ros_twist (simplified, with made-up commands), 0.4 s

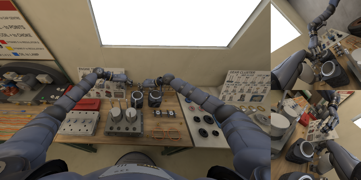R 589 -63 192, 20 9 -98, 27 95 14, 40, tips 15 18 124, 23 73 125, 6 73 125, -10 40 66, -22 39 60. L 584 75 239, 7 -39 -92, -13 91 -39, 37, tips 15 -19 124, 23 -71 125, 6 -71 126, -10 -40 66, -21 -39 60. Base. Head 2 49. Camera 128 2 741, 65 2 -76, 3 -100 0

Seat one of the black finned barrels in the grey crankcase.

right_twist: {linear: {x: -0.006, y: 0.037, z: -0.026}, angular: {x: -0.04, y: -0.10, z: 0.54}}
right_gripper: {position: 0.028}
right_thumb: {thumb_x: 0.000, thumb_y: 0.012, thumb_z: 0.000}
right_index: {index_x: 0.000, index_y: -0.013, index_z: 0.000}
right_middle: {middle_x: 0.000, middle_y: -0.008, middle_z: 0.000}
right_ring: {ring_x: 0.000, ring_y: 0.000, ring_z: 0.000}
right_little: {little_x: 0.000, little_y: 0.000, little_z: 0.000}
left_twist: {linear: {x: 0.014, y: -0.056, z: -0.136}, angular: {x: -0.08, y: -0.12, z: -0.40}}
left_gripper: {position: 0.027}
left_thumb: {thumb_x: 0.000, thumb_y: -0.011, thumb_z: 0.000}
left_index: {index_x: 0.000, index_y: 0.005, index_z: 0.000}
left_middle: {middle_x: 0.000, middle_y: 0.003, middle_z: 0.000}
left_ring: {ring_x: 0.000, ring_y: 0.000, ring_z: 0.000}
left_little: {little_x: 0.000, little_y: 0.000, little_z: 0.000}
cmd_vel: {linear: {x: 0.000, y: 0.000}, angular: {z: 0.000}}
head: {pan: 0.00, tilt: 0.00}
